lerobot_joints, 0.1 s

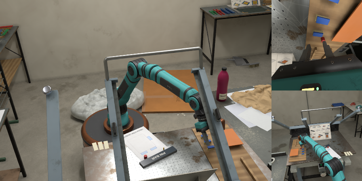R joints 7 31 63 0 59 0, 1056 -118 75, 44 -6 -89, 11 99 -1, 40. Base. Camera 1736 -1172 1090, -67 55 -49, 66 75 -6
{"j1.pos": 6.7, "j2.pos": 31.3, "j3.pos": 62.7, "j4.pos": -0.2, "j5.pos": 59.1, "j6.pos": -0.3, "grip.pos": 37, "forward.pos": 0.0, "left.pos": 0.0, "turn_left.pos": 0.0}

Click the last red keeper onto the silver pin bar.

{"j1.pos": 5.2, "j2.pos": 33.0, "j3.pos": 60.5, "j4.pos": -0.7, "j5.pos": 59.3, "j6.pos": 1.4, "grip.pos": 37, "forward.pos": 0.0, "left.pos": 0.0, "turn_left.pos": 0.0}
